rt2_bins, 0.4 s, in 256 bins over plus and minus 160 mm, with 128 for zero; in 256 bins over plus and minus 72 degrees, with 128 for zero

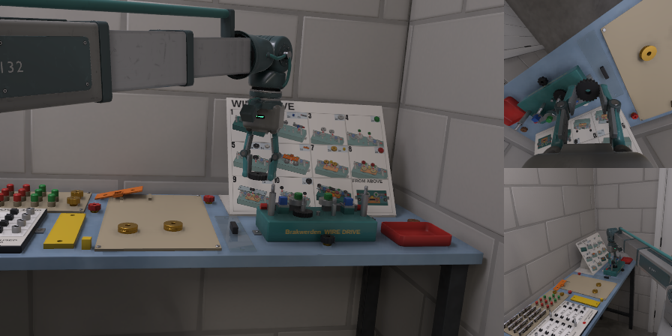R 568 -526 135, 0 1 -100, 47 88 1, 38. Base. Camera -416 -306 331, 96 -20 -19, -19 -98 6

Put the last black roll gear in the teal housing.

0 136 54 128 128 129 127 169 128 128 128
